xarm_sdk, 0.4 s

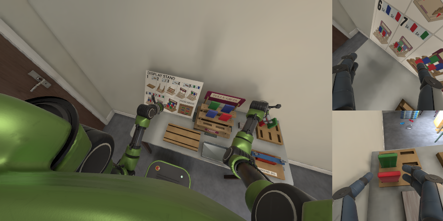R 662 -556 114, -1 -74 -67, -100 1 0, 63, tips 0 -41 145, 12 39 146, -12 40 147. L 500 228 112, 47 33 -82, 57 -82 0, 126, tips 0 75 145, 12 -74 147, -12 -74 147. Base. Camera 98 20 808, 49 16 -86, 30 -95 0
right.set_servo_cartesian([661.5, -556.2, 114.2, 179.9, -47.9, -90.3])
right.set_gripper_position(427)
right.move_thumb(0.0, -40.6, 145.1)
right.move_index(11.5, 39.4, 146.3)
right.move_middle(-11.5, 40.3, 146.8)
left.set_servo_cartesian([500.3, 228.3, 111.5, -179.9, -34.8, 34.8])
left.set_gripper_position(850)
left.move_thumb(0.0, 75.2, 145.4)
left.move_index(11.5, -74.1, 146.5)
left.move_middle(-11.5, -74.1, 146.5)
base.move(0.0, 0.0, 0.0)

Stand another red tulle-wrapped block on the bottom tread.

right.set_servo_cartesian([661.8, -561.2, 85.4, 179.9, -47.9, -90.3])
right.move_index(11.5, 39.1, 146.4)
right.move_middle(-11.5, 40.4, 146.8)
left.set_servo_cartesian([500.6, 228.2, 111.4, -179.9, -34.8, 34.7])
base.move(-0.1, 0.2, 0.0)
